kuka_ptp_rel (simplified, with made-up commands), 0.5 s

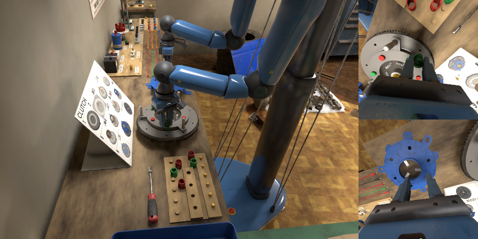R joints 14 -2 108 0 -106 -6, 409 -298 166, 0 0 -100, 14 99 0, 42. L joints -16 4 95 0 -99 -47, 446 111 130, 0 1 -100, 89 45 0, 25. Torso joints 836. Base. Camera 476 855 742, -9 -78 -63, -99 10 1

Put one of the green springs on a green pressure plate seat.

L: PTP_REL {A1 -12.14, A2 13.77, A3 -16.32, A4 0.02, A5 2.55, A6 12.14}
L: GRIP(13.7)
